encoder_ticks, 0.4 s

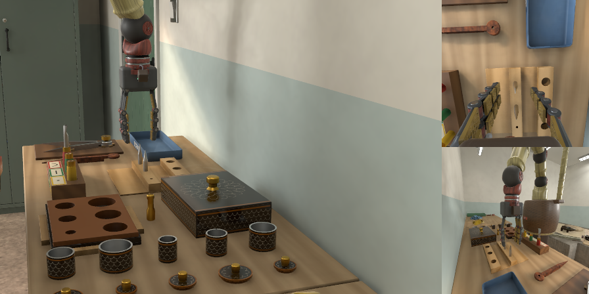R joints -38 40 30 81 0 29 -56, 512 379 108, 0 0 -100, 100 8 0, 60. Torso joints 406. Camera 345 -1112 449, 25 94 -25, 97 -25 1
1614,2498,2389,2970,2047,2378,1406,60,406

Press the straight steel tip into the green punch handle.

1613,2518,2393,2958,2045,2366,1407,20,406
